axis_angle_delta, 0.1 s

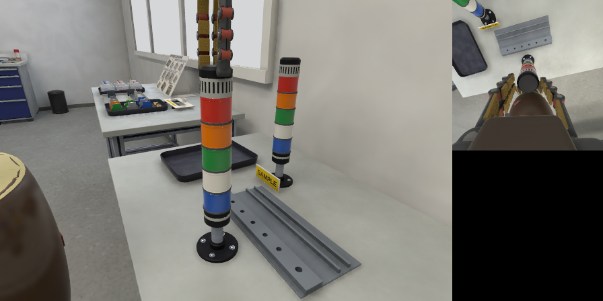R 416 -265 380, 0 1 -100, -56 -83 -1, 62. Camera 93 -549 405, 71 58 -39, 63 -77 1

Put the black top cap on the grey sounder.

position: -0.2 -0.4 2.9
